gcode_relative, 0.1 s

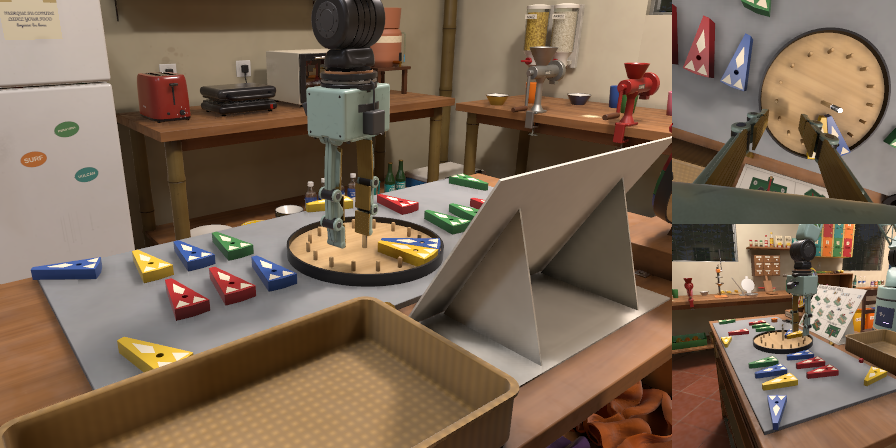R 725 45 99, 0 -1 -100, 23 -97 1, 62. Base. Camera 6 592 431, 76 -55 -34, -59 -81 -1

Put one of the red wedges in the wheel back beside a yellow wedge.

G91 G1 X7.3 Y27.4 Z0.0 A0.0 B0.0 C-1.6 S61.6
